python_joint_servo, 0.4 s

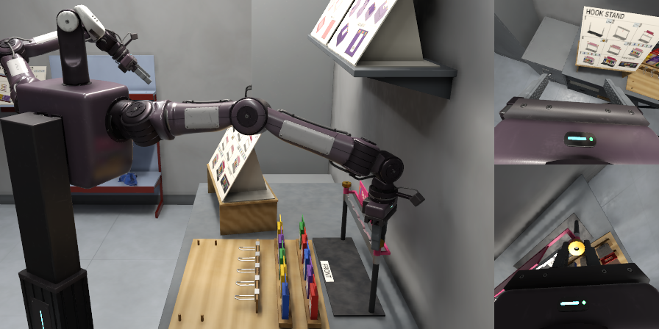R joints -57 110 -45 31 33 66 -131, 258 -832 221, 0 0 -100, -100 5 0, 29. L joints 143 59 -121 97 -54 31 97, 587 220 511, 48 -50 -72, -72 -69 0, 110. Torso joints 850. Base. Camera -864 -1111 827, 81 48 -33, 51 -86 0
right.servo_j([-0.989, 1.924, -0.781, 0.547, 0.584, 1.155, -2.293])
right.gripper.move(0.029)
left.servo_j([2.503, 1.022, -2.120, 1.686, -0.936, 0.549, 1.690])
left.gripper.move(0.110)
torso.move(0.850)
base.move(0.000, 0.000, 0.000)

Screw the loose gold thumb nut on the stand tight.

right.servo_j([-0.933, 1.943, -0.795, 0.600, 0.472, 1.151, -2.102])
right.gripper.move(0.000)
